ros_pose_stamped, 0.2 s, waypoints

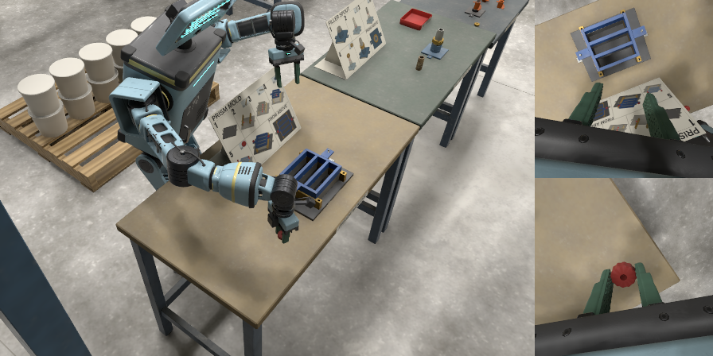R 600 -440 1035, 0 0 -100, 75 -66 0, 31. L 450 21 1272, 19 -20 -96, -76 -65 -1, 56. Base. Camera 879 -1332 2278, -24 65 -73, 93 36 1
right_pose: {position: {x: 0.6003, y: -0.4397, z: 1.0354}, orientation: {x: 0.910, y: 0.414, z: 0.002, w: 0.001}}
right_gripper: {position: 0.0309}
left_pose: {position: {x: 0.4502, y: 0.0205, z: 1.2723}, orientation: {x: 0.898, y: -0.416, z: 0.129, w: 0.052}}
left_gripper: {position: 0.0558}
base: {forward: 0.0000, left: 0.0000, turn_left: 0.000}

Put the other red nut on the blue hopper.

right_pose: {position: {x: 0.6002, y: -0.4395, z: 1.0339}, orientation: {x: 0.910, y: 0.414, z: 0.000, w: 0.001}}
right_gripper: {position: 0.0199}
left_pose: {position: {x: 0.4363, y: -0.0703, z: 1.2511}, orientation: {x: 0.907, y: -0.421, z: 0.021, w: 0.002}}
base: {forward: 0.0001, left: -0.0001, turn_left: 0.000}
